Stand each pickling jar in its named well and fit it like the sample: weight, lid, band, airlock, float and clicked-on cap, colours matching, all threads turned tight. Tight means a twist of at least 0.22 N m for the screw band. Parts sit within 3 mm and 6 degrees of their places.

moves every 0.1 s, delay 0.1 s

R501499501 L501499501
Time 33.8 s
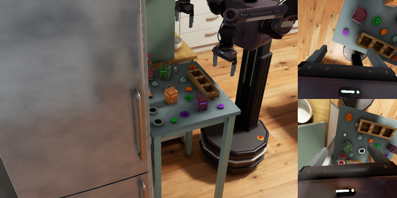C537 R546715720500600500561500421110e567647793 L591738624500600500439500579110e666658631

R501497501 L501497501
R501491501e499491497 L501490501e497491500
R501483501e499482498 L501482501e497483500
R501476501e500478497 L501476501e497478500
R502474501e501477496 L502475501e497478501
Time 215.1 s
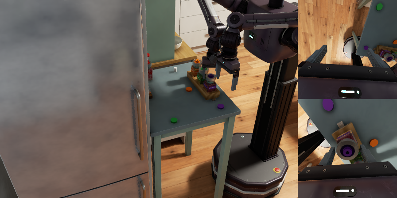C537 R581769654500600501400500497068e563653710 L582719569500600500457500590110e657639561

R501499501500447500500e503496497
R501499501500448500500e500501499
R500499501500454500500
R500499501500463500500
R500499501500478500500
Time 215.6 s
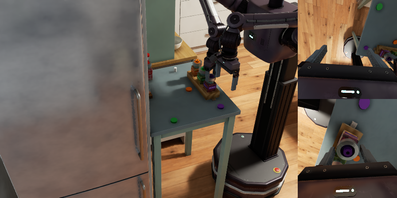C537 R581769654500600500442500418068e565650708 L581719569500600500457500590110e657639561

R501500501
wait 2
R501499501500500500460
R501499501500500500460
R501500500500500500460
hold
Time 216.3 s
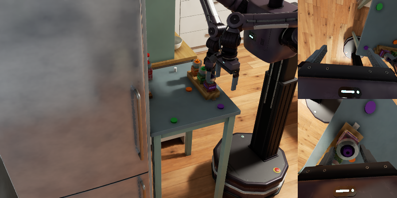C537 R581769654500600501453501412068e565649708 L581719569500600500457500590110e657639561

R501500501500500500460
R501500501500500500490
R501500501500502500490
R501500501500514500490
R501500501500527500500
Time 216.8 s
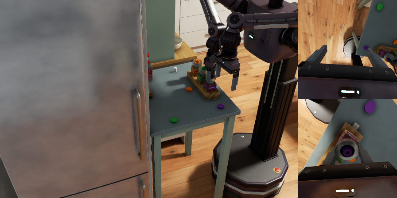C537 R581769654500600501450501413056e565649707 L582719569500600500457500590110e656639561

R501501501500540500500
R501501501500549500500
R501501501500552500500e494510504
R501501501500553500500
R501501501500554500500
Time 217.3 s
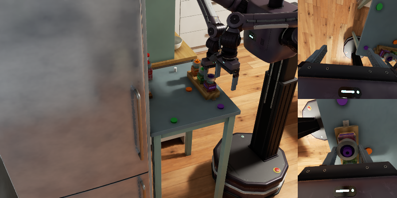C537 R581769654501600500405501469056e562654710 L581719569500600500457500590110e657639561

R501501501500554500500
R501501501500554500500e496509502
R501501501500554500500
R501501501500553500500
R501501501500553500500
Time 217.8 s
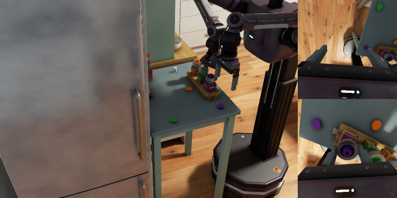C537 R581769654500600500430501572056e559660713 L582719569500600500457500590110e657639561

R501501501500553500500
R501501501500554500500e497509501
R501501501500554500500
R501501501500553500500
R501501501500553500500e497510501
